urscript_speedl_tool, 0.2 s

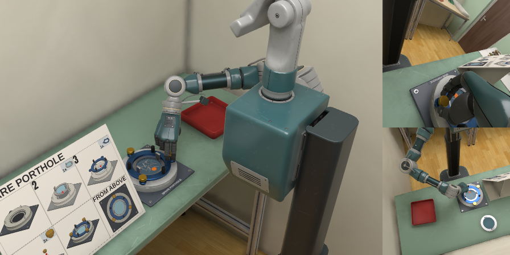R -30 1044 1257, -2 100 1, -15 0 -99, 18, tips 15 29 124, 23 63 125, 5 61 125, -10 43 56, -22 42 51. Base. Camera 1112, 2 60 80, 100 -3 0

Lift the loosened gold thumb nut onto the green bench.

speedl(in_tool([0.003, 0.000, 0.000, -0.02, 0.00, -1.76]), a=5)
rq_move(247)
set_thumb([0.000, 0.000, 0.000])
set_index([0.000, 0.000, 0.000])
set_middle([0.000, 0.000, 0.000])
set_ring([0.000, 0.000, 0.000])
set_little([0.000, 0.000, 0.000])
set_base([0.000, 0.000, 0.00])
